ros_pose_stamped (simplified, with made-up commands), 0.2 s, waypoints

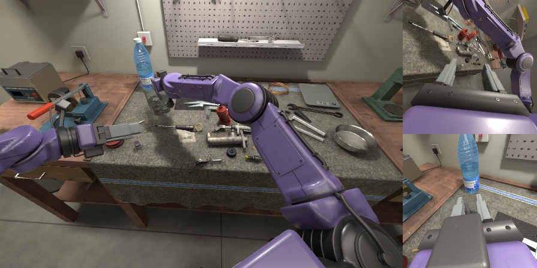R 863 -201 1063, 95 7 -31, 9 -99 5, 30. L 505 -24 1125, 16 -92 -34, -64 -36 68, 59. Camera 122 -38 1457, 62 -33 -72, -47 -88 0
right_pose: {position: {x: 0.8628, y: -0.2013, z: 1.0628}, orientation: {x: -0.808, y: -0.052, z: -0.586, w: 0.006}}
right_gripper: {position: 0.0300}
left_pose: {position: {x: 0.5054, y: -0.0238, z: 1.1247}, orientation: {x: 0.785, y: -0.238, z: 0.257, w: 0.511}}
left_gripper: {position: 0.0595}

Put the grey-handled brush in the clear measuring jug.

right_pose: {position: {x: 0.8487, y: -0.2028, z: 1.0726}, orientation: {x: -0.808, y: -0.052, z: -0.587, w: 0.007}}
left_pose: {position: {x: 0.5053, y: -0.0239, z: 1.1247}, orientation: {x: 0.785, y: -0.238, z: 0.257, w: 0.511}}
